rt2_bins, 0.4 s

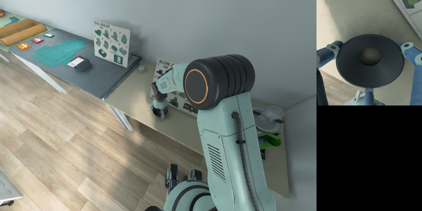R 411 299 796, 0 -1 -100, -3 -100 1, 92, tips 0 -57 147, 45 26 147, -45 26 147. Base. Camera 43 226 1462, 52 12 -85, 23 -97 0

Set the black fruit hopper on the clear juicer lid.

0 125 95 162 128 128 108 124 128 128 128 128 129 128 128 128 128 128 128 128
